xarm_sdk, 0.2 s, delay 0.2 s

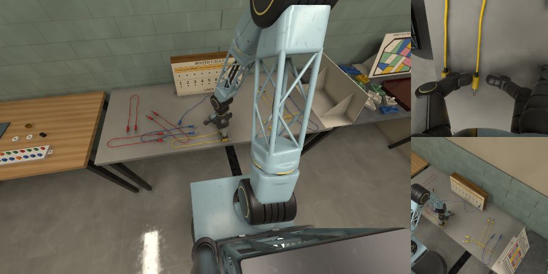R 514 25 4, 1 -7 -100, 99 15 0, 26, tips 0 -26 158, 30 124 157, 0 23 160, -30 125 157. Base. Camera 8 193 781, 52 -8 -85, -14 -99 0
arm.set_servo_cartesian([514.5, 24.5, 3.8, -180.0, 3.9, 98.7])
arm.set_gripper_position(145)
arm.move_thumb(0.0, -26.0, 157.9)
arm.move_index(30.3, 124.4, 157.1)
arm.move_middle(0.0, 23.2, 159.8)
arm.move_ring(-30.3, 124.6, 157.1)
base.move(0.0, 0.0, 0.0)

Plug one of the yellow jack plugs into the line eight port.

arm.set_servo_cartesian([514.1, 26.4, 3.2, -180.0, 3.9, 101.2])
arm.set_gripper_position(90)
arm.move_thumb(0.0, -21.5, 157.9)
arm.move_index(30.3, 124.0, 157.2)
arm.move_middle(0.0, 18.7, 159.8)
arm.move_ring(-30.3, 124.2, 157.4)
